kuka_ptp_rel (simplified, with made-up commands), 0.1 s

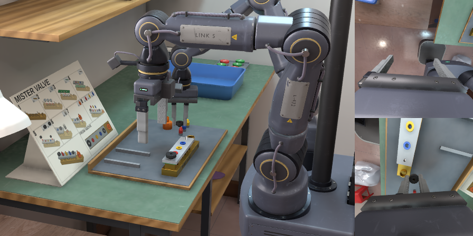R joints 4 27 5 104 -28 53 -89, 453 -232 912, 0 1 -100, 95 31 0, 24. L joints -4 -7 -12 95 -21 90 -8, 327 361 1135, 0 0 -100, 0 -100 0, 110. Torso joints 494. Base. Camera -96 1501 1630, 29 -89 -36, -95 -31 2

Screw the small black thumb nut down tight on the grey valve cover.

R: PTP_REL {A1 0.12, A2 -0.28, A3 0.93, A4 0.70, A5 -0.37, A6 0.21, A7 -10.15}
R: GRIP(19.9)
L: PTP_REL {A1 -0.02, A2 0.00, A3 0.02, A4 -0.11, A5 0.00, A6 0.11, A7 0.00}
